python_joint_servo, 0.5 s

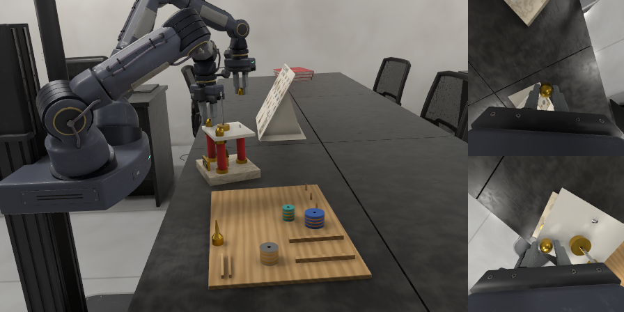R joints -28 72 48 76 -59 77 -142, 355 211 166, 0 0 -100, 76 -64 0, 33. L joints 9 26 -22 82 -9 64 33, 463 450 222, 1 0 -100, -85 52 0, 25. Torso joints 505. Base. Camera 481 -1149 483, -4 95 -31, 100 2 -6
right.servo_j([-0.493, 1.251, 0.846, 1.335, -1.021, 1.351, -2.470])
right.gripper.move(0.033)
left.servo_j([0.164, 0.453, -0.384, 1.434, -0.154, 1.111, 0.577])
left.gripper.move(0.025)
torso.move(0.505)
base.move(0.000, 0.000, 0.000)

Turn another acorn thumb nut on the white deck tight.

right.servo_j([-0.534, 1.214, 0.760, 1.331, -0.941, 1.309, -2.035])
right.gripper.move(0.021)
left.gripper.move(0.019)
